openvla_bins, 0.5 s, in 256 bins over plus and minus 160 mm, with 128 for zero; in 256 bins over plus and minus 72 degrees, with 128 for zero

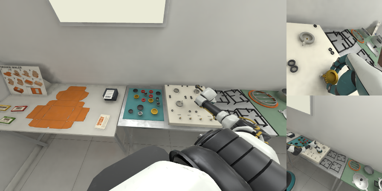R 526 70 832, -1 64 77, 90 -34 29, 34, tips 15 21 124, 24 71 126, 6 69 125, -10 43 56, -22 42 51. Base. Head -26 49. Camera 760, 0 -66 -75

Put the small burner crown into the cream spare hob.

128 128 127 128 128 128 126 127 102 132 129 146 130 128 144 130 128 127 129 128 128 128 128 128 128 128 128
